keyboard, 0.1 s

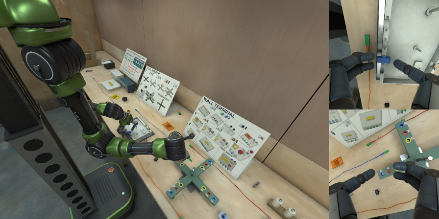R 111 630 479, 37 88 30, 32 18 -93, 35, tips 0 -27 129, 12 26 131, -12 26 131. L -227 748 706, 3 100 1, 80 -3 60, 38, tips 0 28 130, 12 -27 131, -12 -27 131. Base. Camera 780, 2 61 79, 100 -2 0

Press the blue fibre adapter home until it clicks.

L> r1
